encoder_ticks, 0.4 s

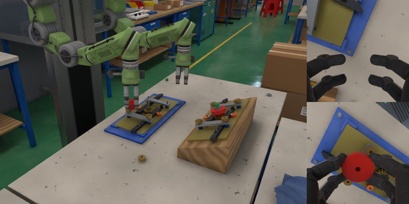R joints -20 -2 55 62 114 154 -10, 498 -51 103, 0 -1 -100, -81 58 -1, 36, tips 19 -26 146, 18 26 146, -18 27 146, -18 -26 146. L joints 9 -19 73 58 58 -146 0, 477 261 99, 0 0 -100, -65 76 0, 36, tips 19 26 131, 18 -26 130, -18 -26 130, -18 26 131. Torso joints 714. Base. Camera 1292 -614 598, -68 58 -45, 65 76 0
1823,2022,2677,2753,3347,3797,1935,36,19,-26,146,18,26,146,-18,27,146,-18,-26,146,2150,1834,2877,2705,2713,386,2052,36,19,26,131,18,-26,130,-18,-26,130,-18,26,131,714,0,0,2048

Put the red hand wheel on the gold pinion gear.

1707,2112,2624,2712,3368,3785,1959,21,19,-14,143,18,9,141,-18,9,141,-18,-9,141,2151,1834,2878,2706,2714,386,2052,35,19,26,131,18,-26,130,-18,-26,130,-18,26,130,714,0,0,2048
